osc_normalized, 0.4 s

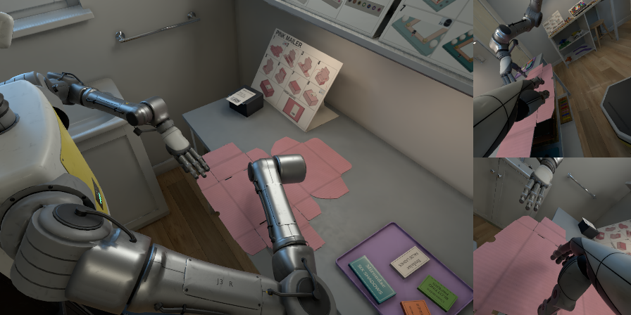R 561 -38 853, 0 0 -100, 12 99 0, 90, tips 10 -2 134, 25 105 136, 7 104 136, -11 105 131. L 382 223 845, 2 -9 -100, -24 97 -9, 42, tips 30 -102 104, 29 -154 104, 4 -165 111, -19 -156 106. Base. Camera 212 -545 1637, 32 63 -71, 86 -51 -7

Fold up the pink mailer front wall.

[0.004, 0.020, -0.232, -0.001, 0.002, 0.014, -0.74, 0.000, 0.000, 0.000, 0.000, 0.000, 0.000, 0.000, 0.000, 0.000, 0.000, 0.000, 0.000, -0.405, -0.202, -0.317, -0.005, -0.007, 0.080, 0.24, 0.000, 0.000, 0.000, 0.000, -0.006, 0.001, 0.000, 0.000, 0.000, 0.000, 0.000, 0.000, 0.000, 0.000, 0.000]
